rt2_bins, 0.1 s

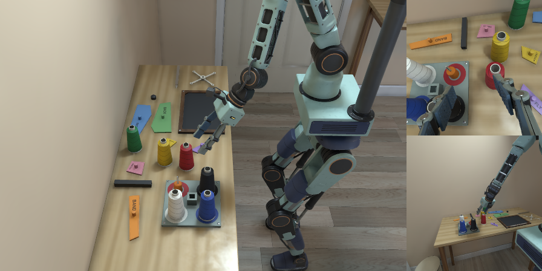R 458 222 163, 56 13 -82, 21 -98 -1, 68. Base. Camera 446 1174 1057, 1 -74 -67, -100 -1 1

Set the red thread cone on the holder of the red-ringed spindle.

0 135 120 126 129 126 126 130 128 128 128
